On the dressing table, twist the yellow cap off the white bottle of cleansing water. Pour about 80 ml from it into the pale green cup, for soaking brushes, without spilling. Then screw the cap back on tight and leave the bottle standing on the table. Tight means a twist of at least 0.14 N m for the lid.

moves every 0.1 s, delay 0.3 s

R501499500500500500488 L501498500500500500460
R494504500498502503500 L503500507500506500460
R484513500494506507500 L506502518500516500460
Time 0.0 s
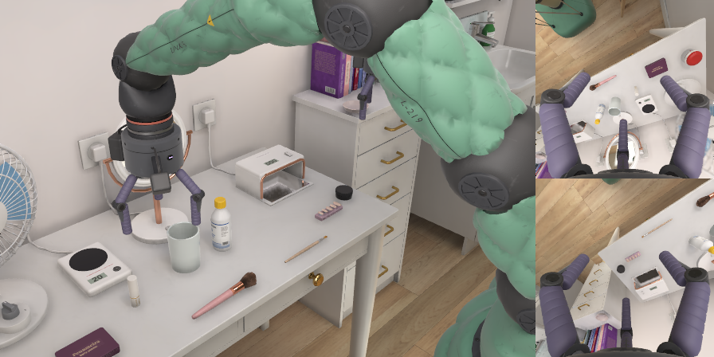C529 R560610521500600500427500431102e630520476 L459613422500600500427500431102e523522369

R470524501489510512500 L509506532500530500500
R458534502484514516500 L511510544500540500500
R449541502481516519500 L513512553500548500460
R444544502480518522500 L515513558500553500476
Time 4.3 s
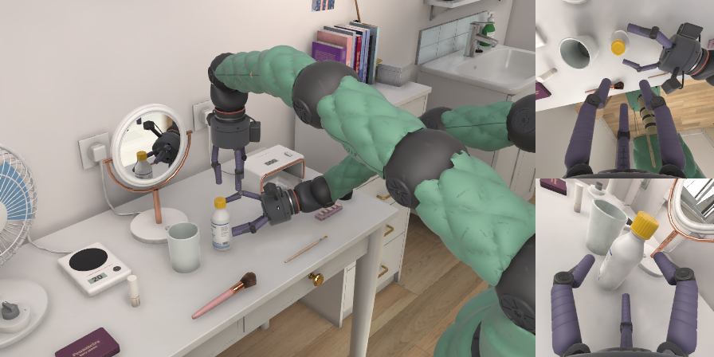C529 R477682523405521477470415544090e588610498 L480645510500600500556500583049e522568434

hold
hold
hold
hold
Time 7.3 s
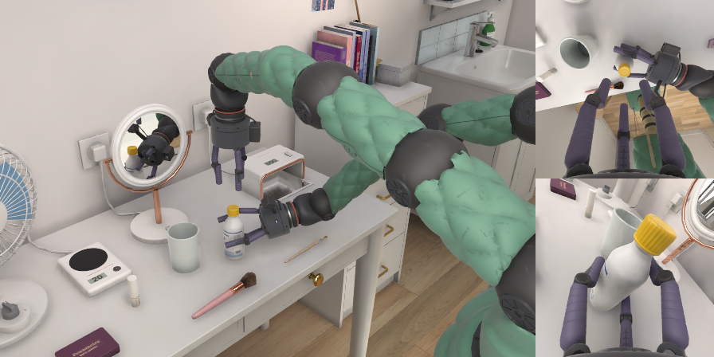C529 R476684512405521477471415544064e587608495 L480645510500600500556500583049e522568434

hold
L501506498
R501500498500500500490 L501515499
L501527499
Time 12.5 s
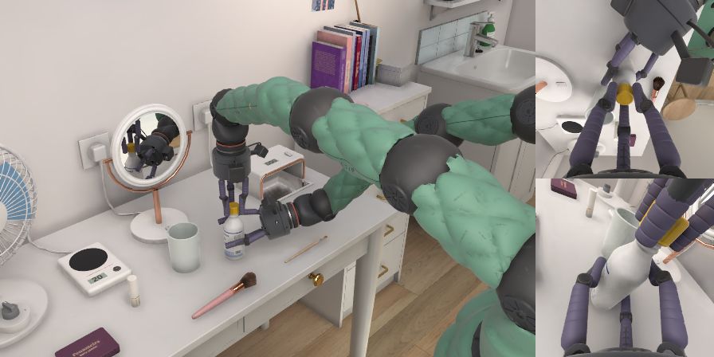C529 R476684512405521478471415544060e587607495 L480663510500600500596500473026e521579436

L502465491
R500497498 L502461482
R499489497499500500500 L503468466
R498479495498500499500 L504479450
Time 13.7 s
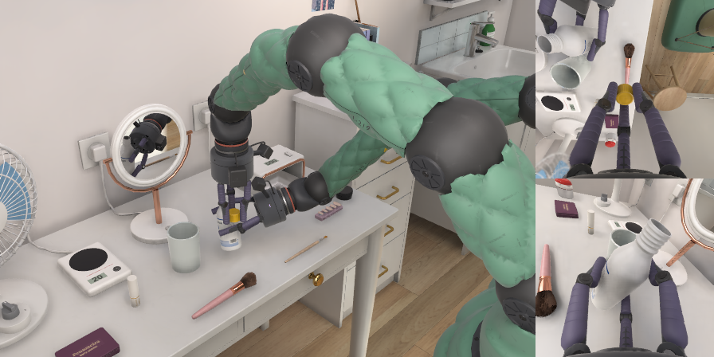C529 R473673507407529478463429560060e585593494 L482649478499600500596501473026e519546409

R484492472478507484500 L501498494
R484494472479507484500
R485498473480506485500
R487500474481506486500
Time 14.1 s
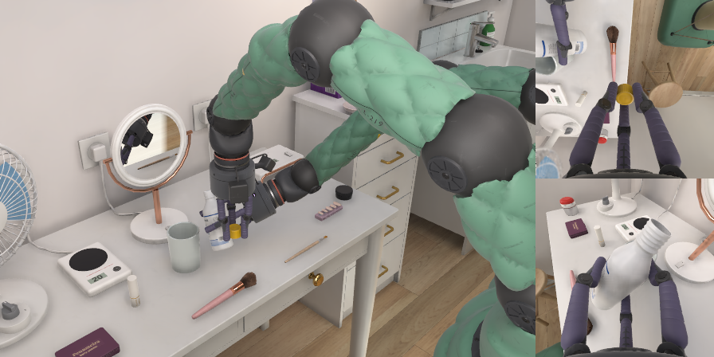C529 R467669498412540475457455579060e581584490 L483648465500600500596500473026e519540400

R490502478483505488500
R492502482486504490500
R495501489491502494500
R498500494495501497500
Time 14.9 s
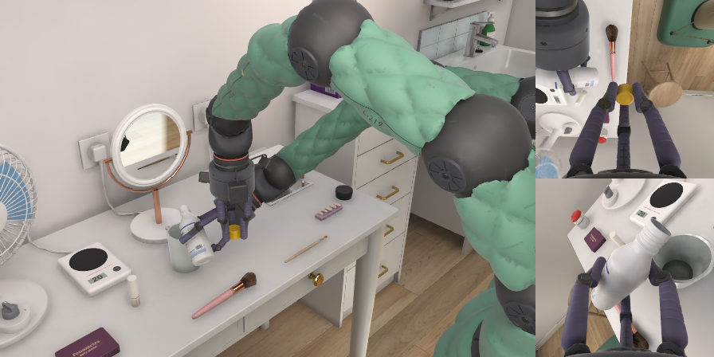C529 R459669484422552467460499592060e572582483 L483649465500600500596500473026e519540400

hold
L502498500
L502498501
hold
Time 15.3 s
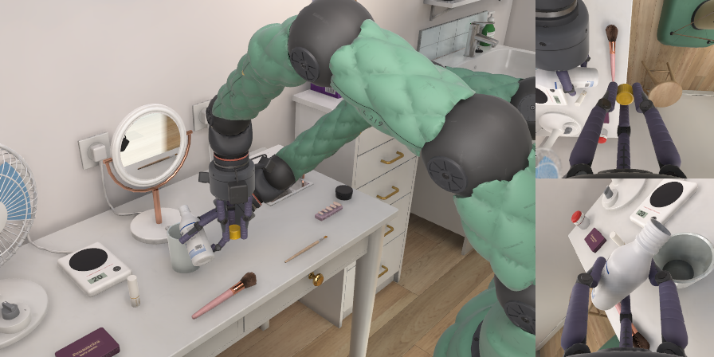C529 R459669484422552467461499592060e572582483 L483648465500600500596500473026e519540400

hold
hold
R502495498493500496500
R503494496486500492500
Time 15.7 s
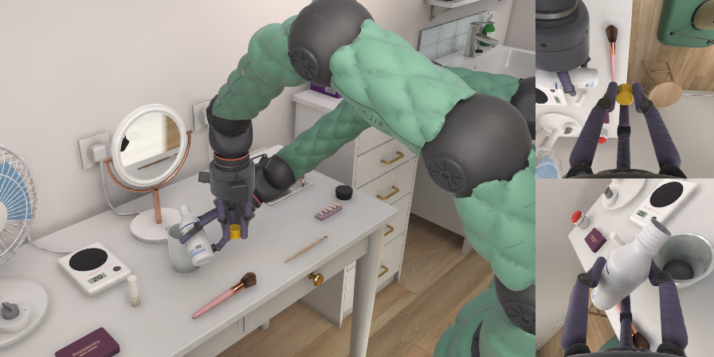C529 R459669484422552467461499592060e572582483 L483648465500600500596500473026e519540400

R504493496481500489500
R505496495480500489500
R504498496482500490500
R504499496485500492500
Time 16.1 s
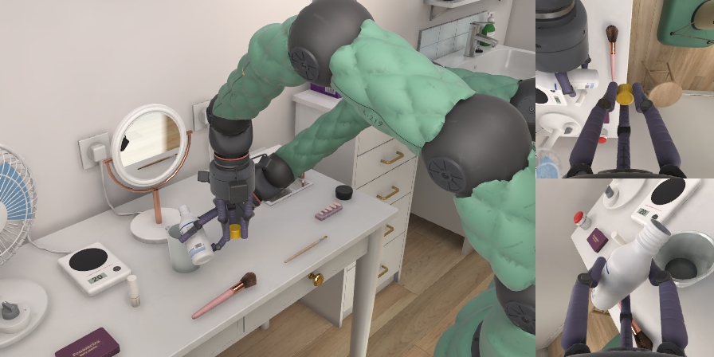C529 R459668484423553463461507592060e572583483 L483648465500600500596500473026e519540400

R503500497488500493500
R503499497491500495500
R503499497493500496500
R503497497494500497500
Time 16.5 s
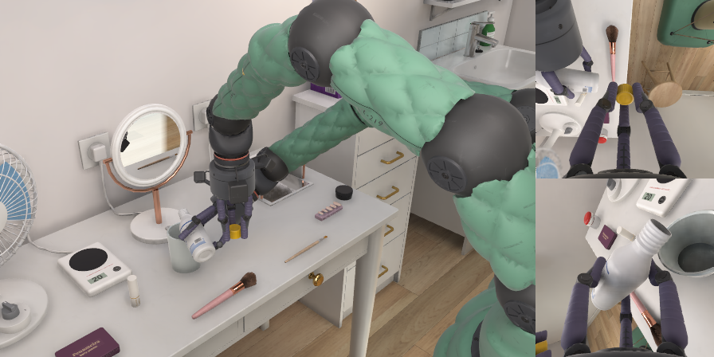C529 R459668483429553453463529588060e570587484 L483648465500600500596500473026e519540400

R503496498495500498500
R503497498495500498500
R502497499496500498500
R502497499496500498500
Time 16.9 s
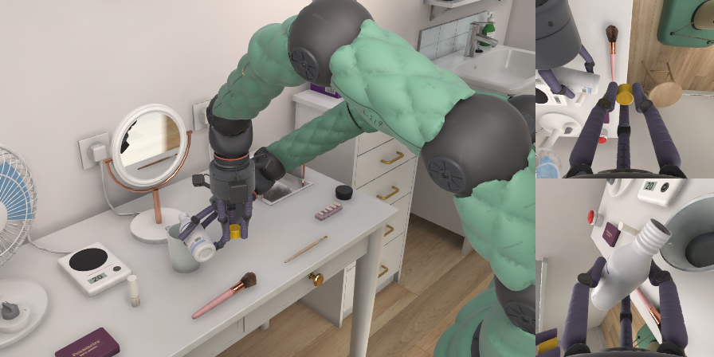C529 R460668482433552447465541584060e570591484 L483648465500600500596500473026e519540400

R502496499496500498500
R503497498496500498500
R502497499496500498500
R502497499496500499500
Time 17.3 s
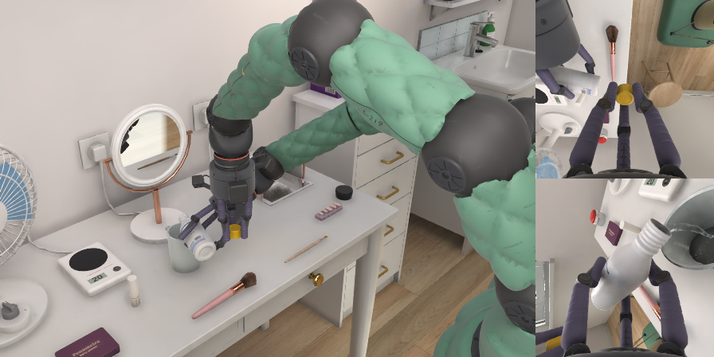C529 R460668481434550444466546582060e570592484 L483648465500600500596500473026e519540400

R502496499497500499500
R502496499497500499500
R502496499497500499500
R502496499497500499500
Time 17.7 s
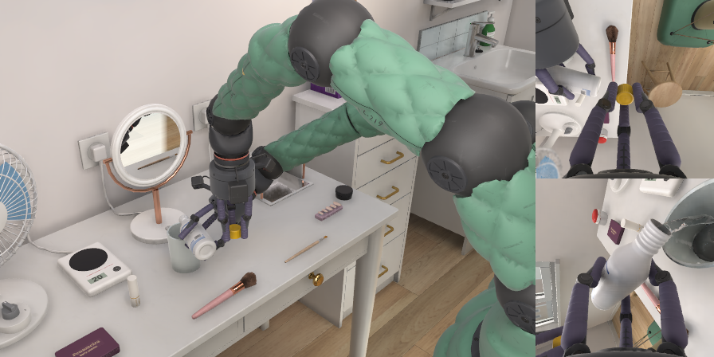C529 R460668481435549442468551579060e569594484 L483648465500600500596500473026e519540400

R502497499498500499500
R502496500498500499500
R502496499498500499500
R502496500498500499500
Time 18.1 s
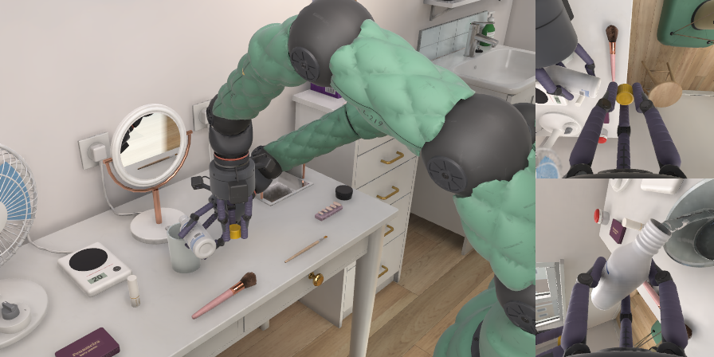C529 R460667481436548440468555578060e569596484 L483648465500600500596500473026e519540400

hold
R502497500499500499500
hold
hold
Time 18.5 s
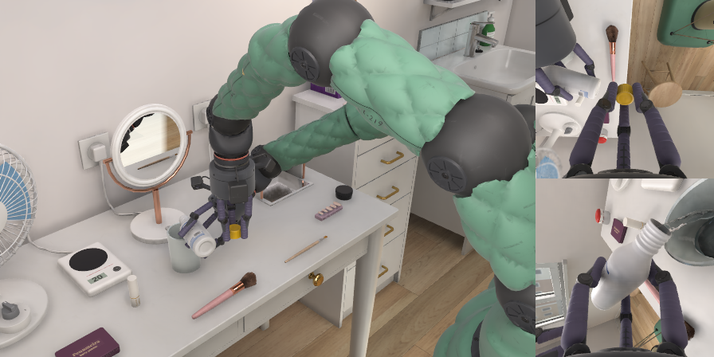C529 R460667481437547439469557576060e569596484 L483648465500600500596500473026e519540400

R502497499499500500500
hold
R502497499499500500500
R502497499499500500500
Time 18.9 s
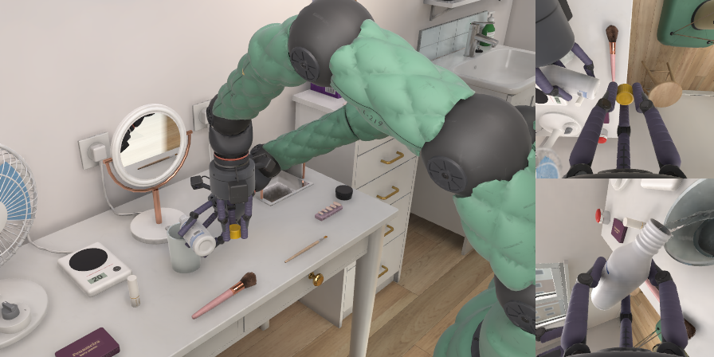C529 R460667481437548438470558576060e569597484 L483648465500600500596500473026e519540400

hold
hold
hold
hold
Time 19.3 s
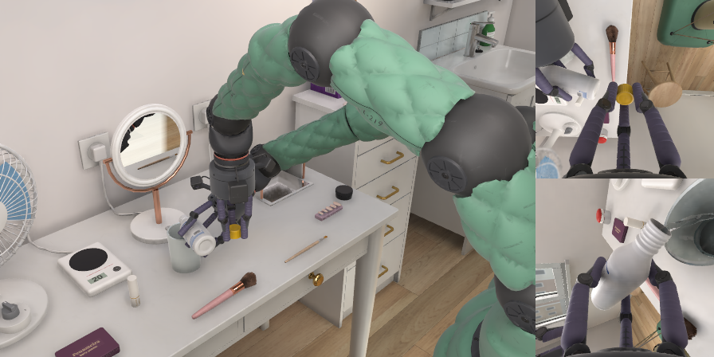C529 R460666481437547438470559575060e569597484 L483648465500600500596500473026e519540400

hold
R501498500501500500500
R501501500506500503500
R501504501512500507500
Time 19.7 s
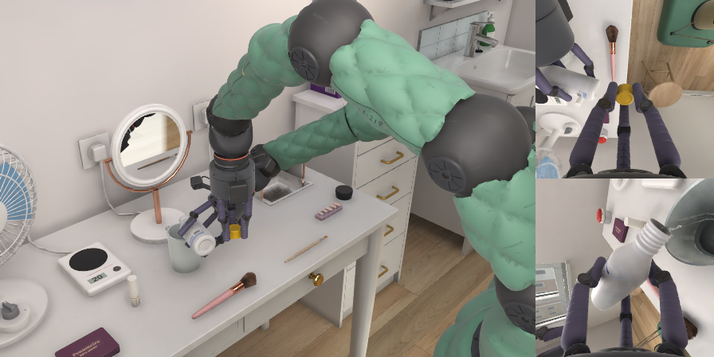C529 R460666481437547438470559575060e569597484 L483648465500600500596500473026e519540400

R501505502517500510500
R500503504519500510500
R499500504520500510500
R499497504519500510500
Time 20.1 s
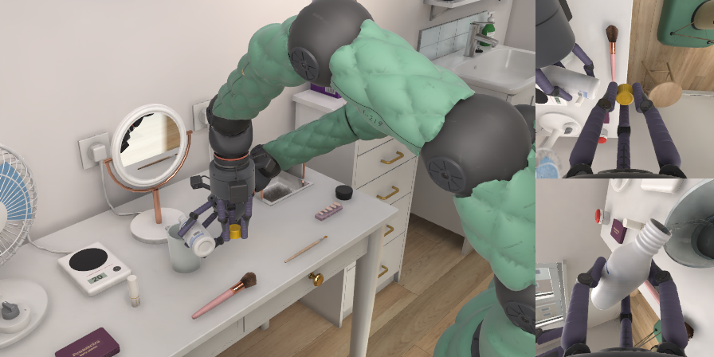C529 R460667481436548440468554578060e569595484 L483648465500600500596500473026e519540400

R500497504518500510500
R500498503517500509500
R501498502512500506500
hold
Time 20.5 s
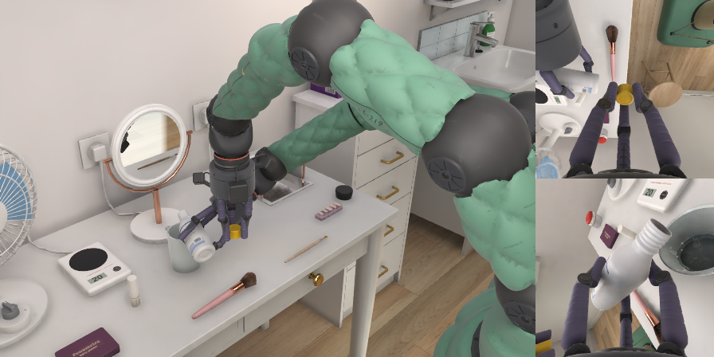C529 R459668482430552452463531588060e570588484 L483648465500600500596500473026e519540400

hold
R502498500500500501500
hold
hold
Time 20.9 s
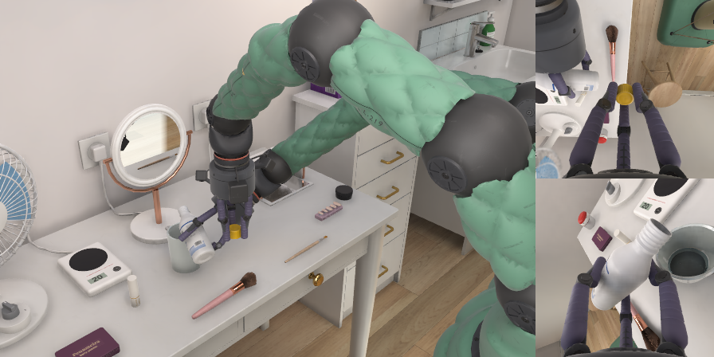C529 R459668483425554460461514591060e571583484 L483648465500600500596500473026e519540400

hold
hold
hold
R502498498493500496500
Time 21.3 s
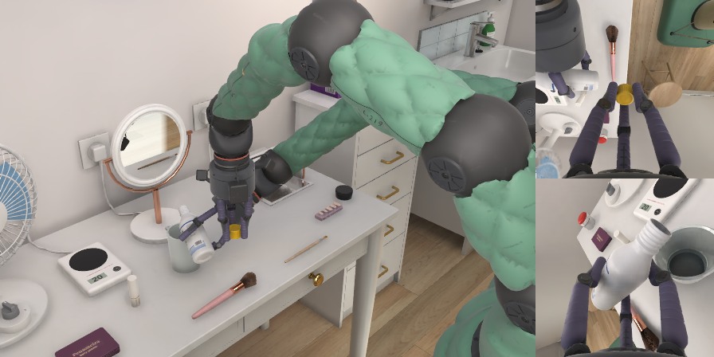C529 R459668483425553460461513591060e571583484 L483648465500600500596500473026e519540400

R503498496486500493500
R504499495481500490500
R504500495480500489500
R505498495480500489500
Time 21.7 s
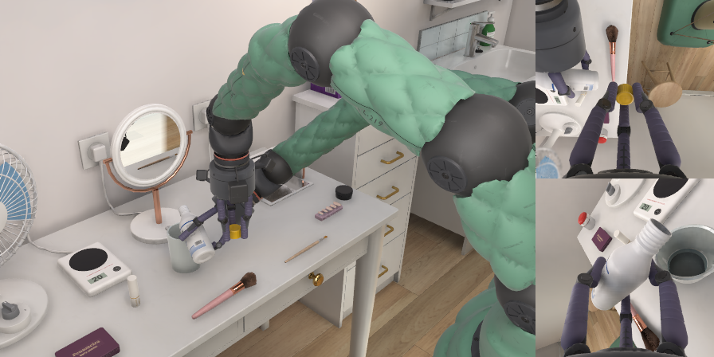C529 R459668483425553459461515591060e571584484 L483648465500600500596500473026e519540400

R505495495480500489500
R504491496480500489500
R503489498482500490500
R502491499488500493500
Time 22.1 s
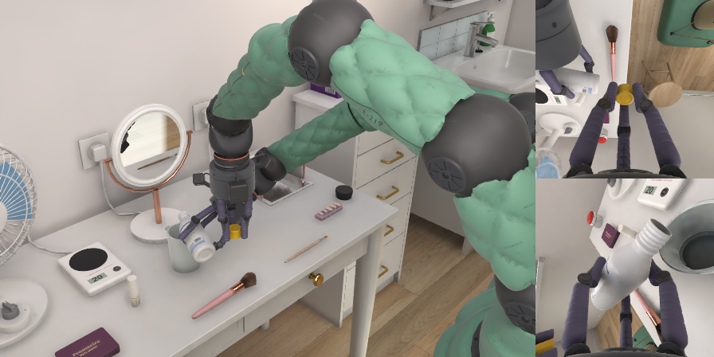C529 R460668482432551448465540585060e570590484 L483648465500600500596500473026e519540400

R502495499
R502500499504500503500
R502505499512500508500
R501506501518500511500
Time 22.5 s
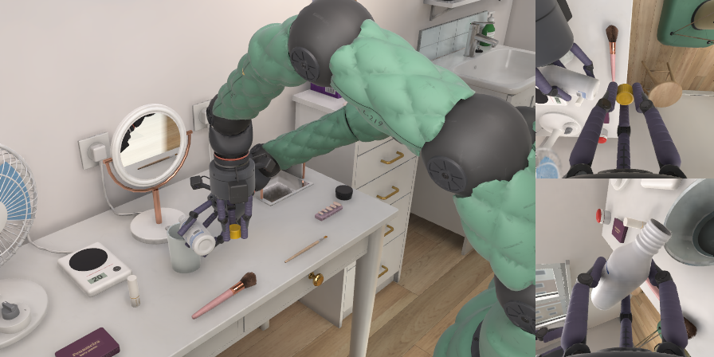C529 R460666481438547437471561574060e569598483 L483648465500600500596500473026e519540400

R500504503520500511500
R499501504521500511500
R499497505521500511500
R499497505520500511500
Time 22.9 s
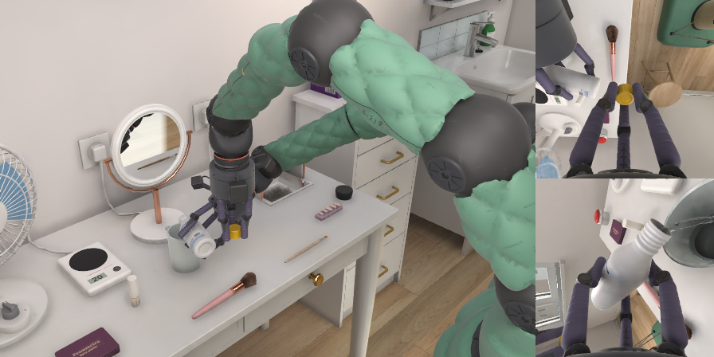C529 R460668481435548442467552579060e569594484 L483648465500600500596500473026e519540400

R500497504519500510500
R500499502513500507500
R501498501
hold
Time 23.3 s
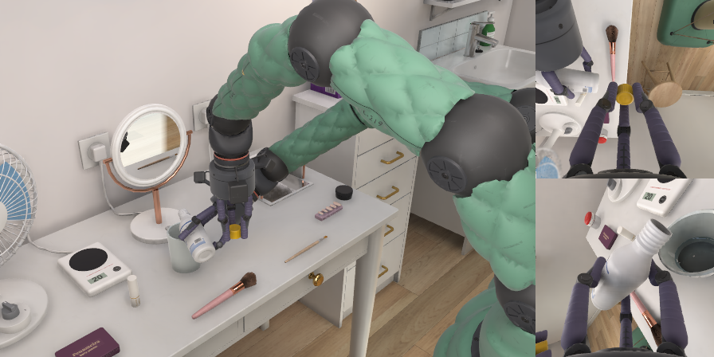C529 R459668483428552454462526589060e571586484 L483648465500600500596500473026e519540400

hold
hold
hold
hold
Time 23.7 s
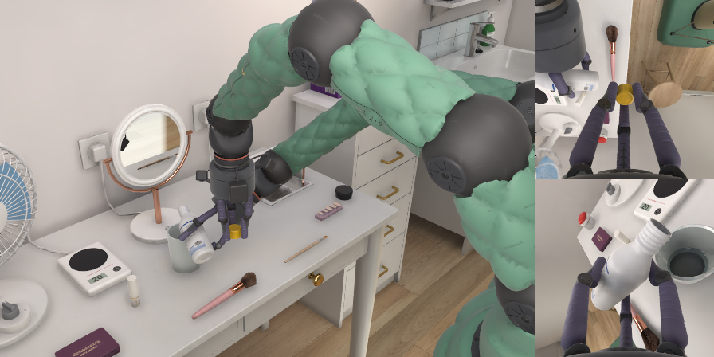C529 R459668483425553460461513591060e571583484 L483648465500600500596500473026e519540400

hold
hold
R501500501505500503500
R501501503510500506500
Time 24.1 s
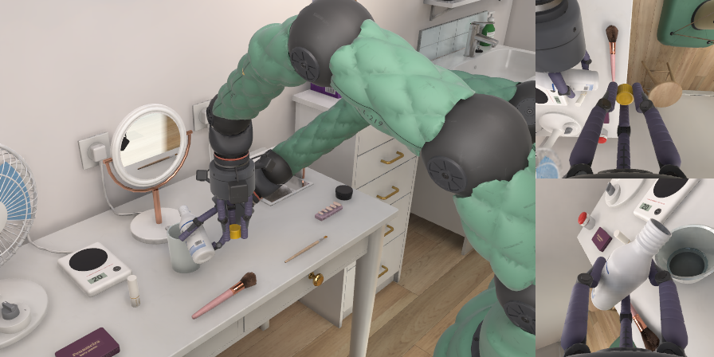C529 R459668483425553460461514591060e571583484 L483648465500600500596500473026e519540400

R504499509516499510500
R509496515519497513500
R514495522521496514500e511494512
R517495526522494515500 L501498502
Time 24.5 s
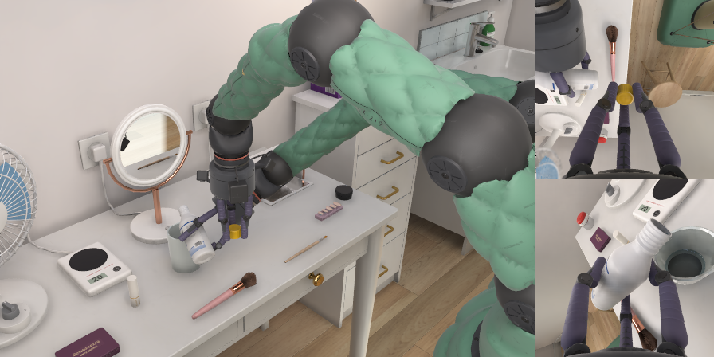C529 R459669484424553462461508592060e572583483 L483648465500600500596500473026e519540400

R518497528522494516500 L501498510
R519500528522493517500 L500497521
R519504527522493517500 L500496534
R519506527522493517500 L499495543
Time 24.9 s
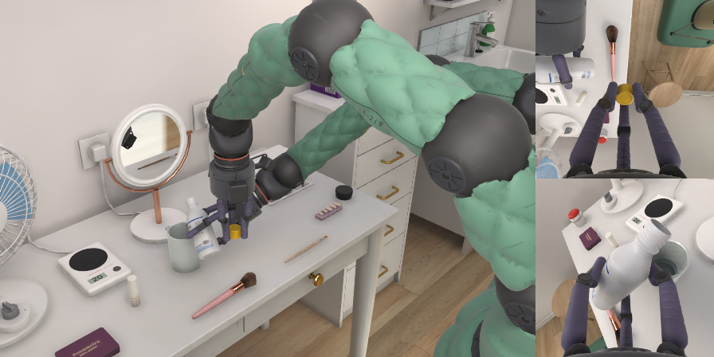C529 R462668490417548471458481589060e575580486 L483648465500600500596500473026e519540400

R518509527522494516500 L499495549
R517512525522494516500 L498495552
R516517523522494516500 L498495554
R515522520522494516500 L498497554
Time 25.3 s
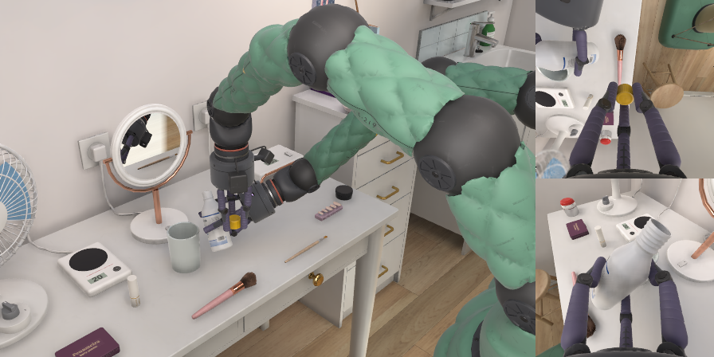C529 R468669500411539476458451576060e581584491 L483648475500600499596500473026e519544407

R512525517519495514500 L499500553
R509525512515496511500 L498503549
R506521506509497507500 L499504543
R503515502 L499505533
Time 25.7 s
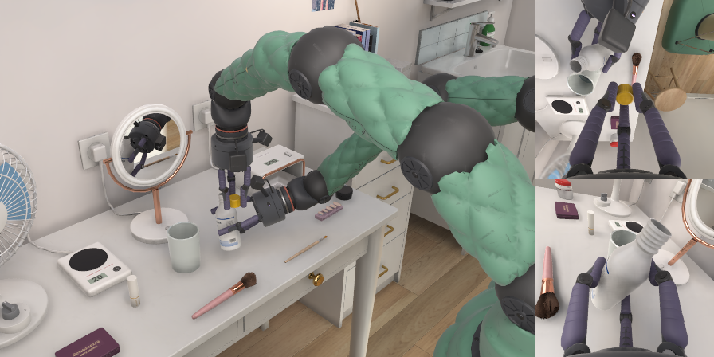C529 R473675508407528478464426557060e585594495 L482647493500600499596500473026e520554421

R502508500 L499506519
L498507506
L497506498
L498505495501500500500
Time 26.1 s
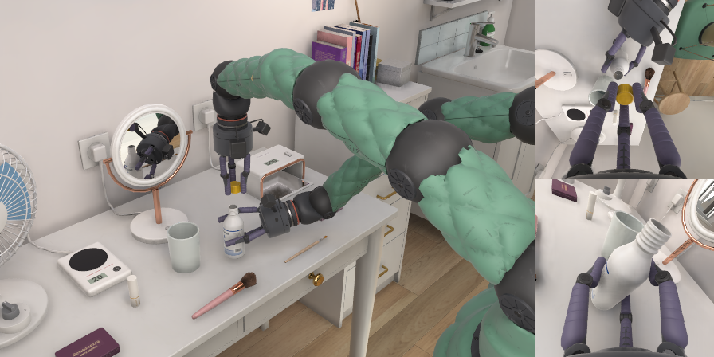C529 R476683512405521477470416545060e586606496 L481648509500600499596500473026e523569434

hold
hold
hold
hold
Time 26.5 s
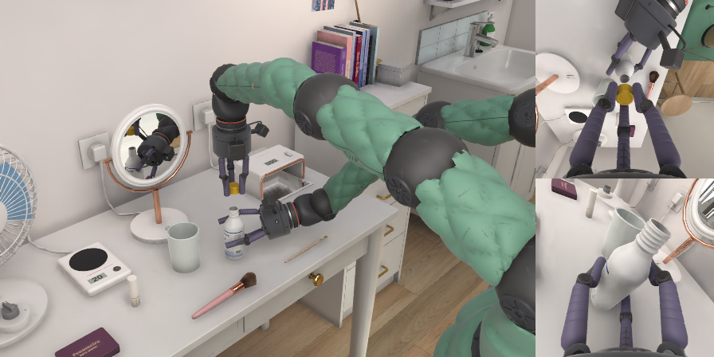C529 R476684512405521477471415544060e586607496 L480651511500600500596500473026e523573435

hold
hold
L500498498
hold
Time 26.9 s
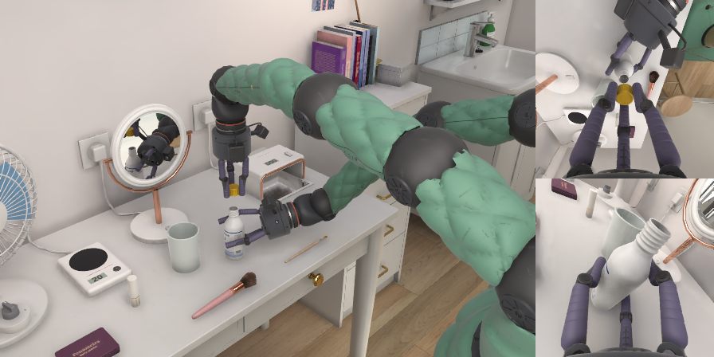C529 R476684512405521477471415544060e586607496 L480651510500600500596500473026e522572435

hold
L500506499
L500513499
L501521499
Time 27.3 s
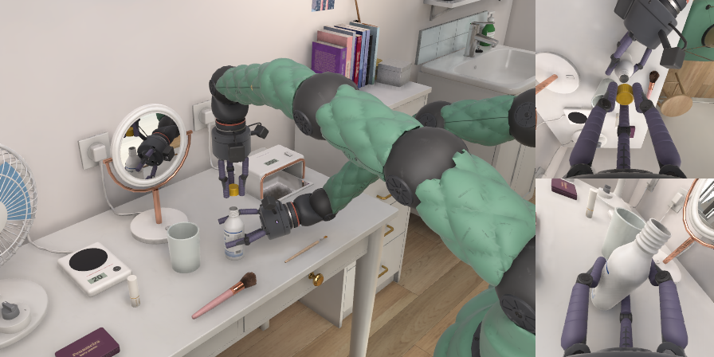C529 R476684512405521477471415544060e586607496 L480651510500600500596500473026e522573435

L501521499
L501519499
L501515499
L501510499
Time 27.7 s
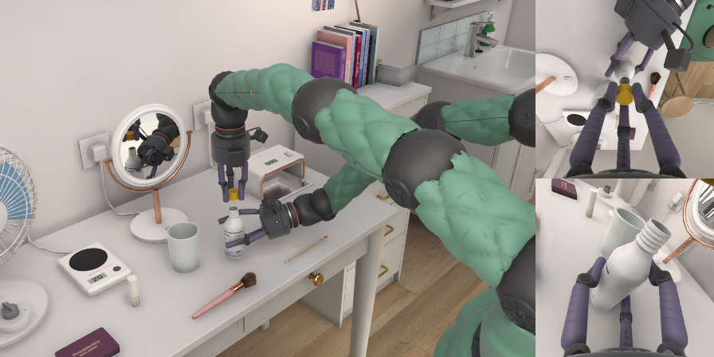C529 R476684512405521477470415544060e586607496 L480654510500600500596500473026e522575435

L501507498
hold
hold
hold
